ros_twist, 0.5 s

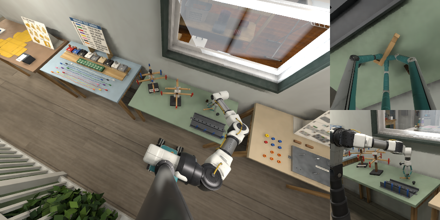R 691 -259 31, 0 1 -100, 87 50 1, 7, tips 0 -13 198, 4 7 196, -3 7 197. Base. Camera 39 15 1179, 35 15 -92, 39 -92 -1

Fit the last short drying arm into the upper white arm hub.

twist: {linear: {x: -0.059, y: 0.186, z: 0.140}, angular: {x: 0.79, y: 0.10, z: 0.69}}
gripper: {position: 0.054}
thumb: {thumb_x: 0.000, thumb_y: 0.000, thumb_z: 0.000}
index: {index_x: 0.000, index_y: 0.000, index_z: 0.000}
middle: {middle_x: 0.000, middle_y: 0.000, middle_z: 0.000}
cmd_vel: {linear: {x: 0.000, y: 0.000}, angular: {z: 0.000}}
